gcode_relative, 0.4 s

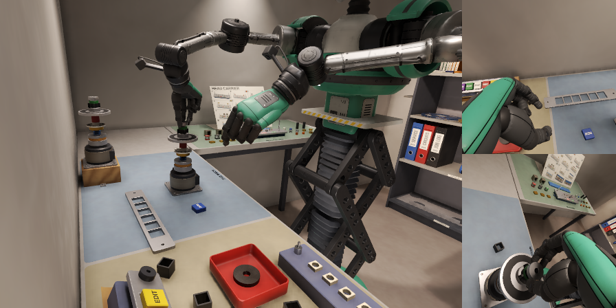R 523 -167 229, -1 0 -100, -67 -74 0, 24, tips 16 25 125, 24 64 125, 5 64 125, -10 43 56, -22 42 50. L 503 138 248, 13 -47 -87, -97 -26 0, 19, tips 15 -23 124, 15 -71 126, 6 -43 74, -10 -41 66, -21 -39 59. Base. Camera 798 661 408, -46 -83 -31, -88 47 5

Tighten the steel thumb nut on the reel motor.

T1 G91 G1 X0.3 Y-0.3 Z0.7 A0.2 B-0.1 C38.1 S33.8
T1 M100 (thumb) 0.4 -5.7 0.3
T1 M100 (index) 0.3 7.0 0.2
T1 M100 (middle) 0.0 6.5 0.1
T1 M100 (ring) 0.4 -0.5 2.3
T1 M100 (little) -0.4 -1.0 1.1
T2 G91 G1 X0.0 Y0.0 Z0.0 A0.0 B0.0 C0.0 S18.8
